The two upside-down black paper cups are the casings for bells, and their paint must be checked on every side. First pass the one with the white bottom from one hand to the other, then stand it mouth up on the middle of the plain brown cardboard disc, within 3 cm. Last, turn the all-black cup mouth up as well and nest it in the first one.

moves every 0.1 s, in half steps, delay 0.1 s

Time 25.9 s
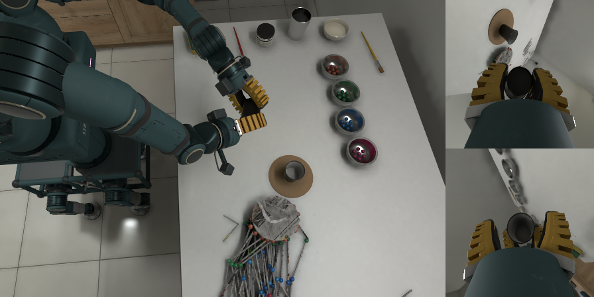C567 R518674340575548546443582508067e442577310 L521674355559547435556418491039e446668456

R508504504
hold
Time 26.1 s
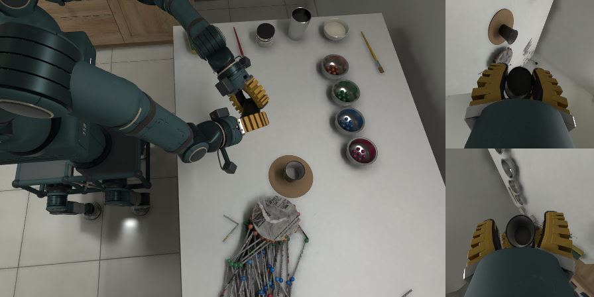C567 R519674341575548545443582508067e443577311 L521674355559547435556418491039e446668456

hold
R500500500502500500478
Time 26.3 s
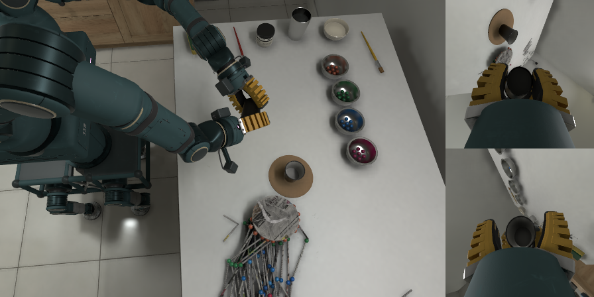C567 R519675341575548546443582509067e443577311 L521674355559547435556418491039e446668456

hold
hold
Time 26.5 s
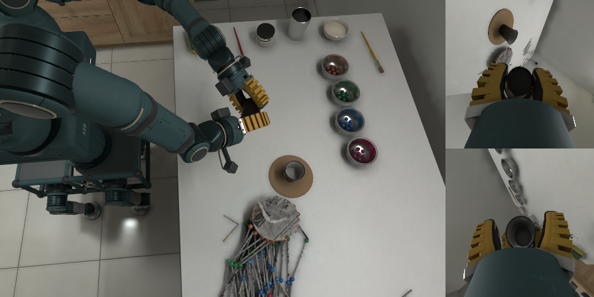C567 R519675341575547546443582509057e443577311 L521674355559547435556418491039e446668456

hold
hold
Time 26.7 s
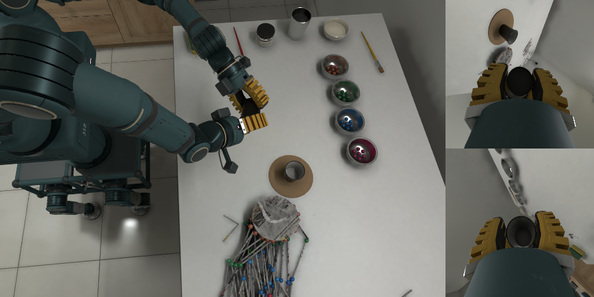C567 R519675341575547546443582509048e443577311 L521674355559547435556418491039e446668456

hold
R498500500498500500496
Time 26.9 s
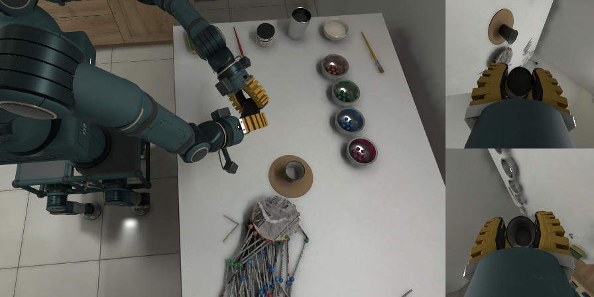C567 R519675341575547546443582509048e443577311 L521674355559547435556418491039e446668456

hold
R500500500500500500500 L500500500500500500496
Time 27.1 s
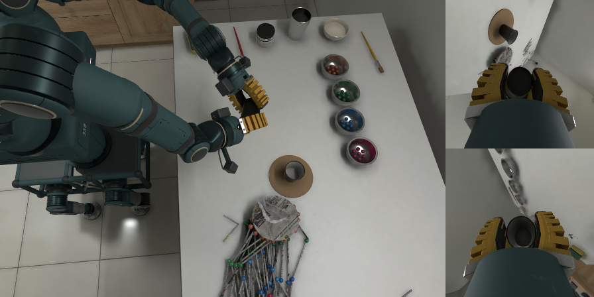C567 R519675341575548545443582509047e443577311 L521674355559547435556418491038e446668456

L502500500500500500509
hold
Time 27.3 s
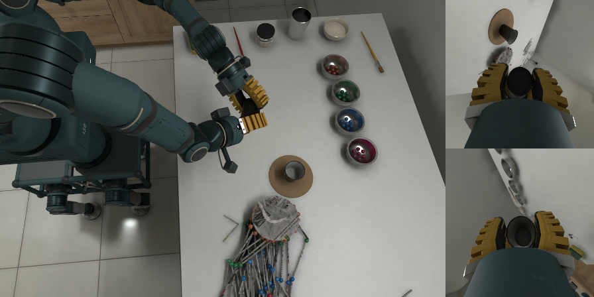C567 R519675341575547546443582509047e443577311 L521674355559547435556418491038e446668456

hold
hold
hold
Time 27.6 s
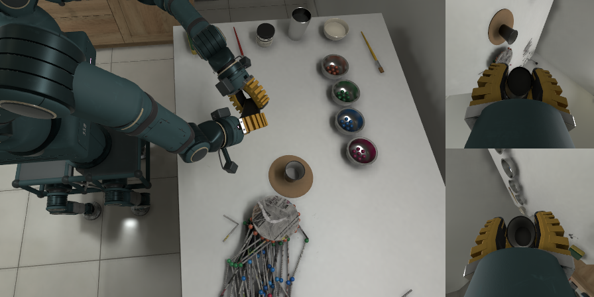C567 R519675341575547546443582509047e443577311 L521674355559547435556418491037e446667456

hold
hold
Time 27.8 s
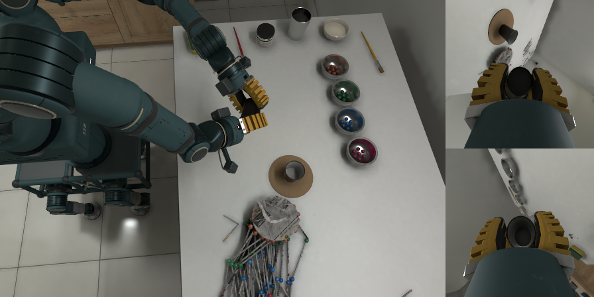C567 R519675341575547546443582509047e443577311 L521674355559547435556418491039e446667456

hold
hold
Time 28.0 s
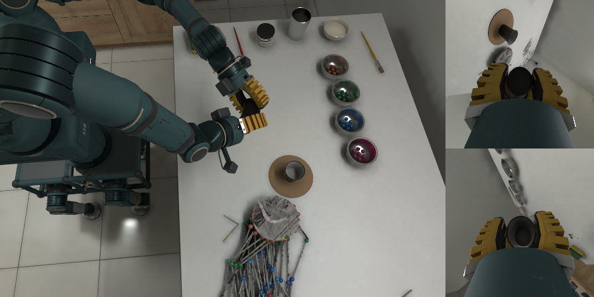C567 R519675341575547546443582509047e443577311 L521674355559547435556418491039e446667456

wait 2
L500500500500500500521
hold
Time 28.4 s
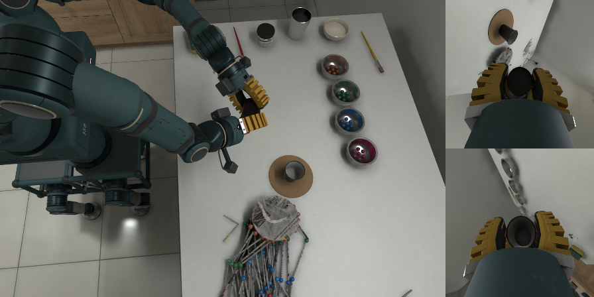C567 R519675341575547546443582509047e443577311 L521674355559547435556418491039e446667456

hold
hold
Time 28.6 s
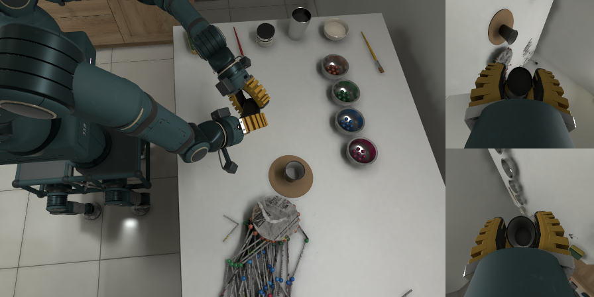C567 R519675341575547546443582509047e443577311 L521674355559547435556418491061e446667456

hold
R503500486498498498500 L494496510
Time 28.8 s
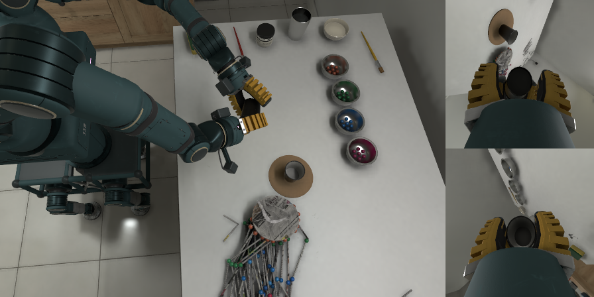C567 R519675341575547546443582509047e443577311 L521674355559547435556418491061e446667456

R506500470494496498500 L487488521500500500504
R512502465484492493500 L480480539
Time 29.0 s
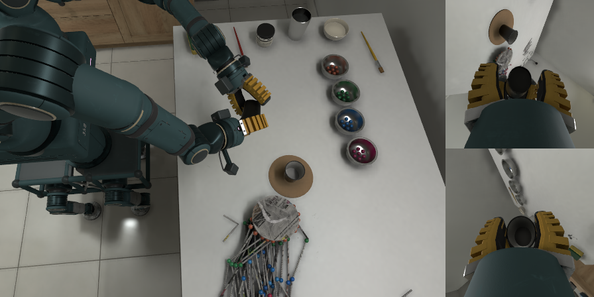C567 R520675337575548546444583505047e443578309 L519673358559547435556418491066e445667458

R519502473474486491500 L473474553
R525502479469484488500 L473472565
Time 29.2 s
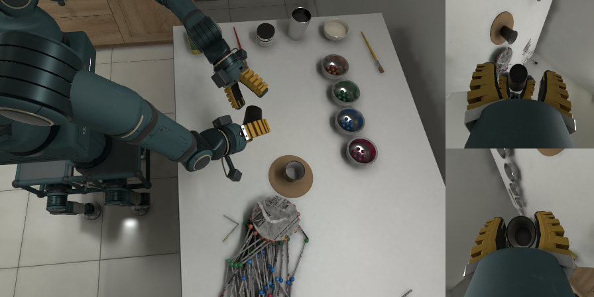C567 R523675335574550545448585493047e443578309 L516670364560547435556418491066e443666463

R525502483469484486500 L477472567500500500504
R525502487469484486500 L483478559
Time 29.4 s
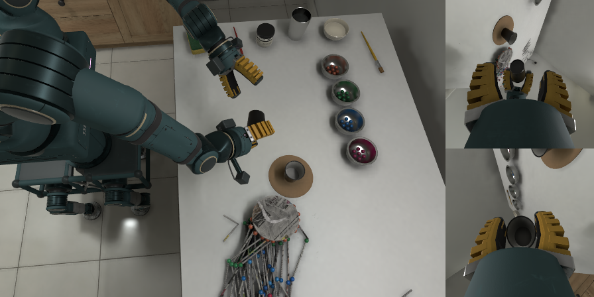C567 R525675333574551544452586483047e444579310 L515667370560547435556417492071e439664470

R525502489469484488500 L490486544e476494533
R525502489469484488500 L495492526
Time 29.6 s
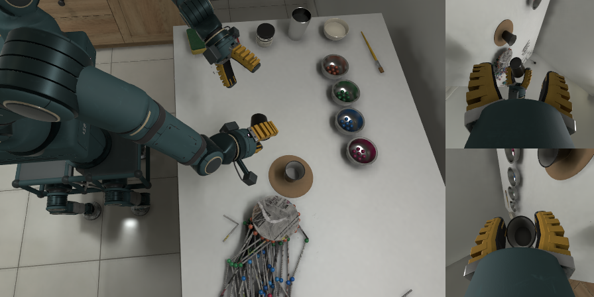C567 R527675332574552542457585470047e445579312 L513666375560547435556417491071e437663474

R525502487469482486500
R525502489469482486500
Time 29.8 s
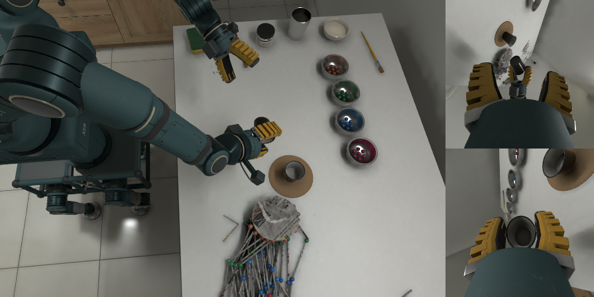C567 R530676331574554541463583457047e446580313 L513665376560547435556418491071e436663475

R527502489469484488500 L500500500
R526502491469484488500
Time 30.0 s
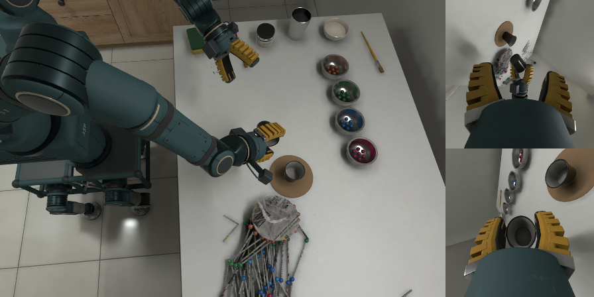C567 R534676329574555539472577443047e447581315 L513665376559547435556418491071e436663475

R526502491469484486500
R524502491469484486500
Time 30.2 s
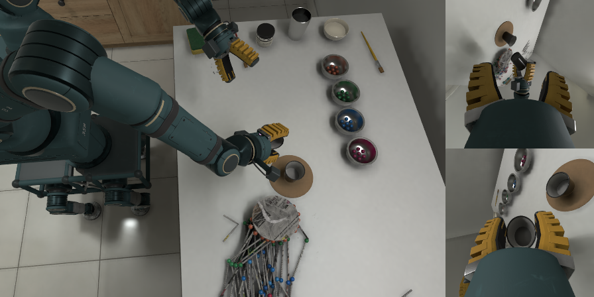C567 R536676329574556537478573435047e448582317 L513665376559547435556418491071e436663475

R524502491469484486500e511512527
R526502491469484488500e513514527
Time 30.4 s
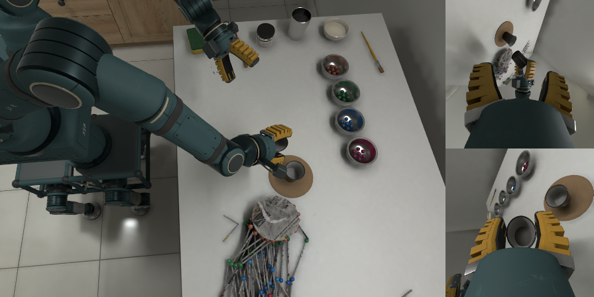C567 R539676327575557535487564424047e449583319 L513665376560547435556418491071e436663475

R526504491469484488500
R526504491469482486500
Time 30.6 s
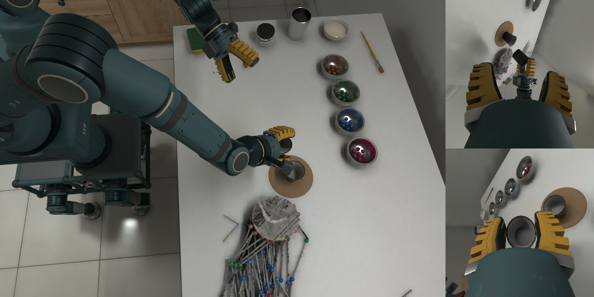C567 R542677327575557533495554416047e451585322 L513665376560547435556418491071e436663475

R524506491469482486500
R524506491469484486500
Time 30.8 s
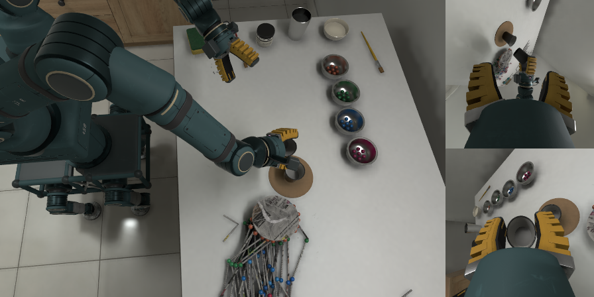C567 R544677326575557532502547412047e452587323 L513665376560547435556418491071e436663475

R524506491469484486500
R524510493469484486500
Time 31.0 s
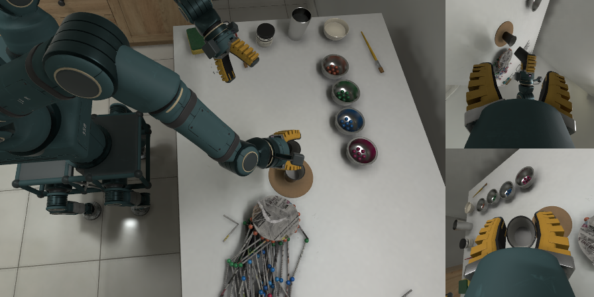C567 R547678325576557530509536407047e453589326 L513665376560547435556418491071e436663475

R524512491469484488500
R524514493469484488500
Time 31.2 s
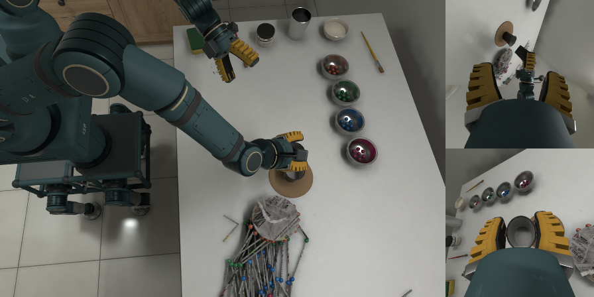C567 R550680324577557527518521404047e455591328 L513665376560547435556418491071e436663475

R520516493471484487500
R518526493473484487500
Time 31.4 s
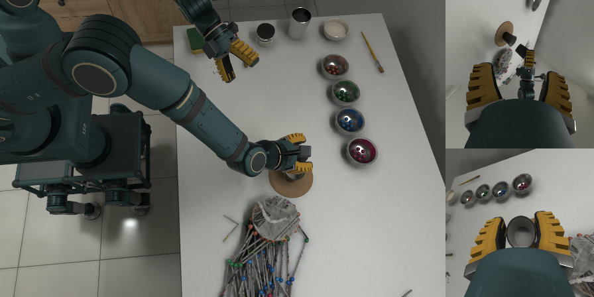C567 R552681323579556526525509404047e457594330 L513665376560547435556418491071e436663475

R516538495474486491500e519542527
R510538497482492493500
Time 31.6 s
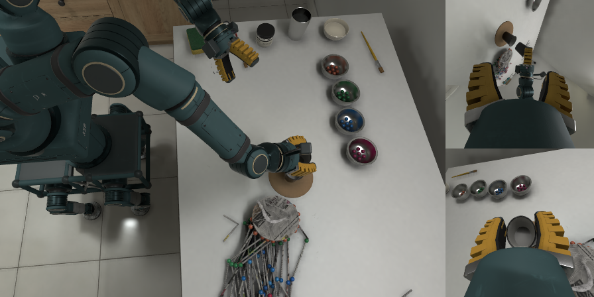C567 R554685323579556525529502404047e459599333 L513665376560547435556418491071e436663475

R504526500
R500512498
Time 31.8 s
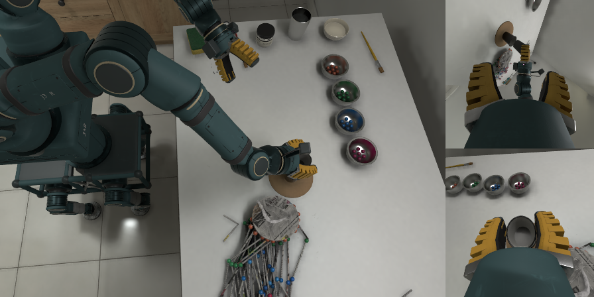C567 R554688323580555524530498405047e460601334 L513665376559547435556418491071e436663475

R498506498
hold
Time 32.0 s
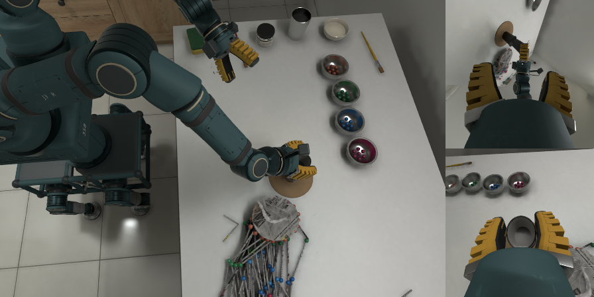C567 R554688322580555524530498405047e460602334 L513665376560547435556418491071e436663475

hold
R500508498
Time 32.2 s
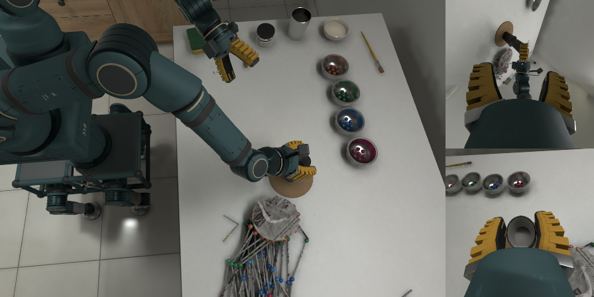C567 R554689322580555524530498405047e460602334 L513665376560547435556418491071e436663475

R502518498500500502500
R502532498
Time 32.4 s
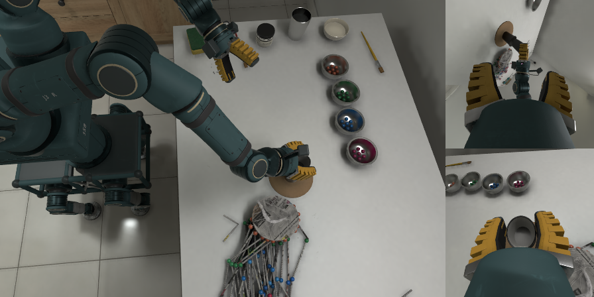C567 R554690322579556524530499405047e461603334 L513665376560547435556418491071e436663475

R502538498500500502500
R500542498
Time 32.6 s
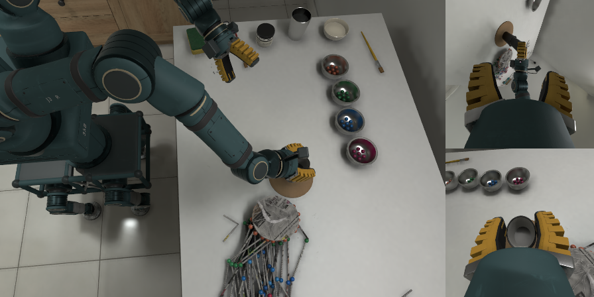C567 R554695322579556524530499405047e462606333 L513665376560547435556418491071e436663475

R500540498
R500534500
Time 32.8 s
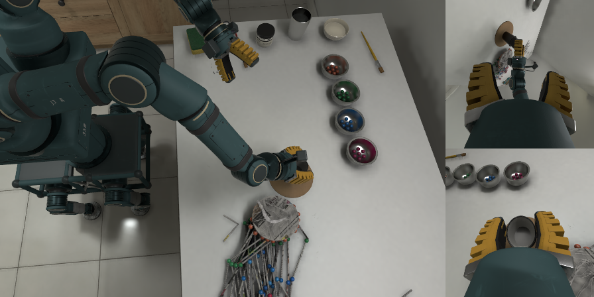C567 R554700322579557524530499405047e463610333 L513665376559547435556418491071e436663475

R500524500
R500516500
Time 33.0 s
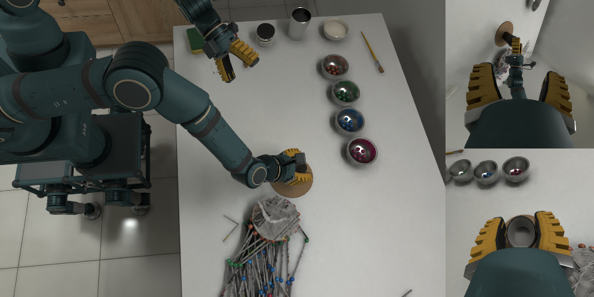C567 R554702322579557524530499405047e464612333 L513665376559547435556418491071e436663475

R500510500
hold
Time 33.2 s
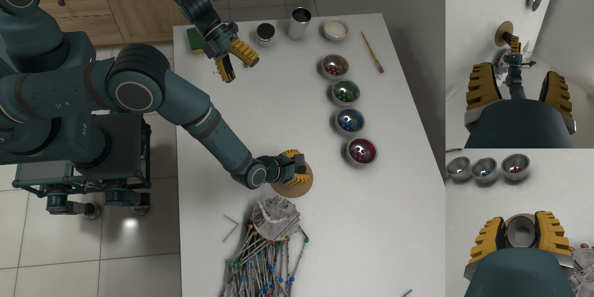C567 R554703322579557524530499405047e464613333 L513665376560547435556418491071e436663475

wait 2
R500500500500500500521
hold
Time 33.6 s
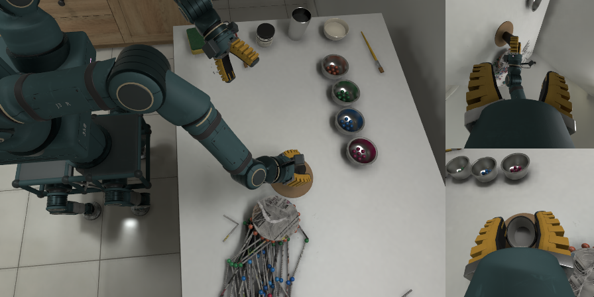C567 R554703322579557524530499405047e464613333 L513665376560547435556418491071e436663475

hold
hold
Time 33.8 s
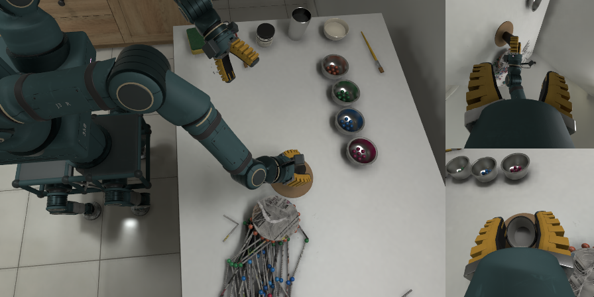C567 R554703322579557524530499405064e464613333 L513665376559547435556418491071e436663475

hold
hold
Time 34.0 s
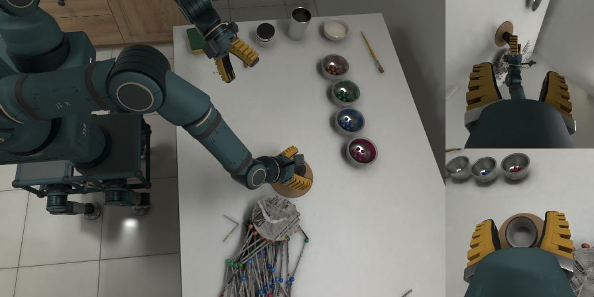C567 R554703322579557524530499405069e464613333 L513665376559547435556418491071e436663475

R492494498
R482480495e494476506
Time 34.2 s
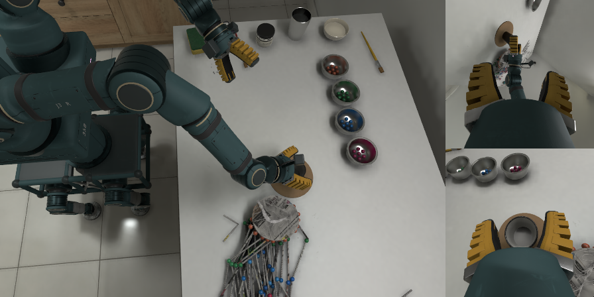C567 R554703322579557524530499405069e464612333 L513665376559547435556418491071e436663475

R468462490e486456505
R455446486e478436503
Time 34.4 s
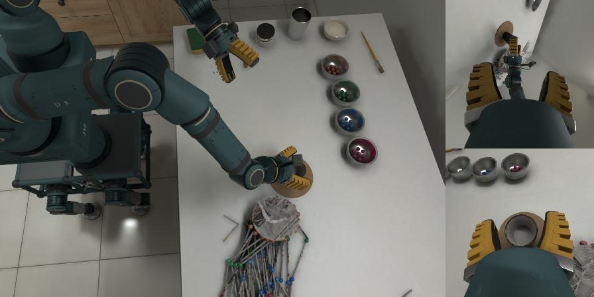C567 R551699321579556524530499405069e462608334 L513665376559547435556418491071e436663475

R447438483e472428497
R447432483e466424494
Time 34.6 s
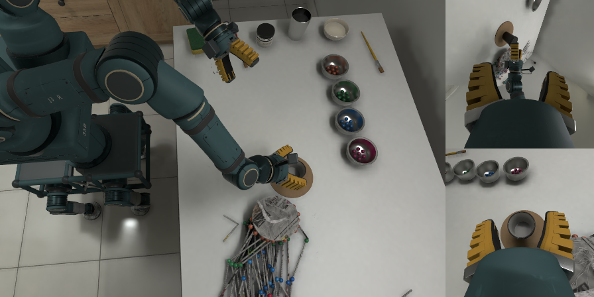C567 R545692319579556524530499405069e459600334 L513665376559547435556418491071e436663475

R447436483e462428490 L500500500
R447434483e459428488
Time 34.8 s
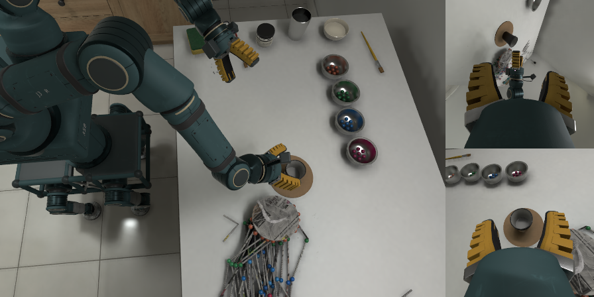C567 R541687318579556524530499405069e455592333 L513665376559547435556418491071e436663475

R453442486e461438488
R463452488e467450488
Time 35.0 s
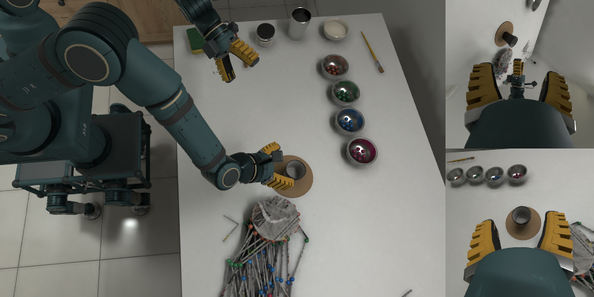C567 R534679315579556524530499405069e451585332 L513665376559547435556418491071e436663475

R476472493e478470493
R490490497
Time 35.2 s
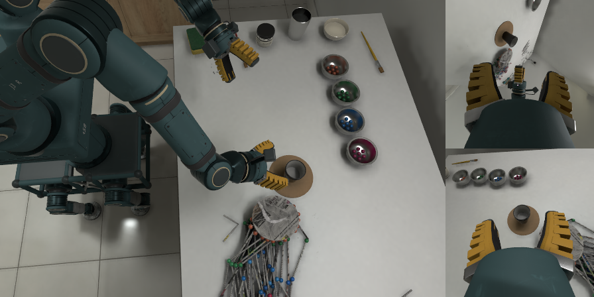C567 R531676315579556524530499405069e448581331 L513665376559547435556418491071e436663475

R498498500
hold
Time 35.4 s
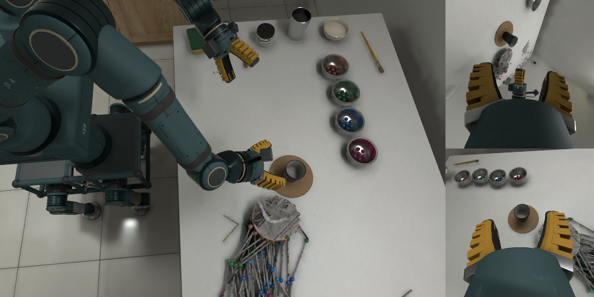C567 R531675315579557524530499405069e448581331 L513665376559547435556418491071e436663475

hold
hold
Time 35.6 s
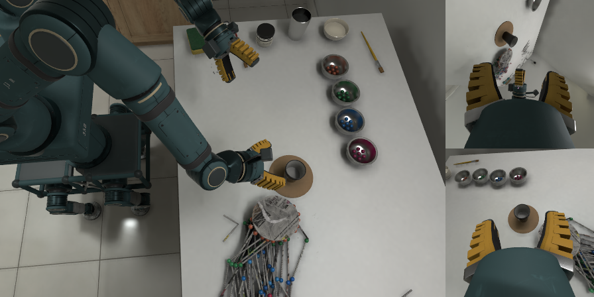C567 R531675315579557524530499405069e448581331 L513665376559547435556418491071e436663475

hold
hold
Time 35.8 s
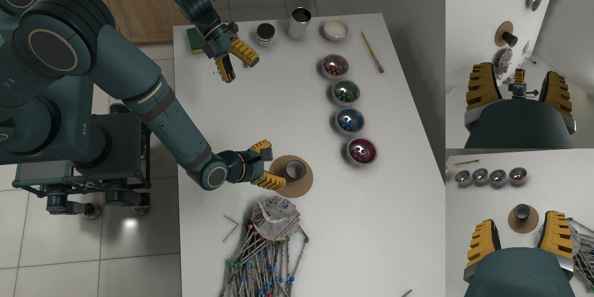C567 R531675315579557524530499405069e448581331 L513665376559547435556418491071e436663475

hold
hold
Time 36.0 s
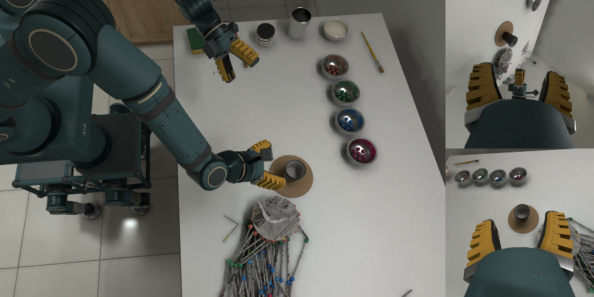C567 R531675315579557524530499405069e448581331 L513665376559547435556418491071e436663475

hold
hold
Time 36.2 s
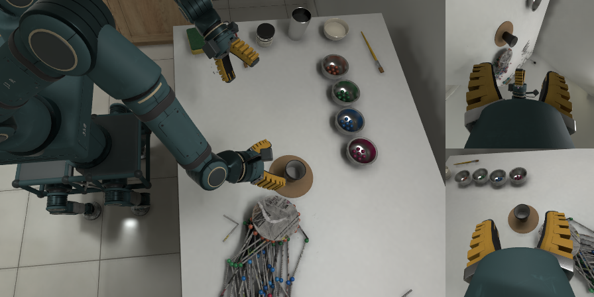C567 R531675315579557524530499405069e448581331 L513665376559547435556418491071e436663475

done
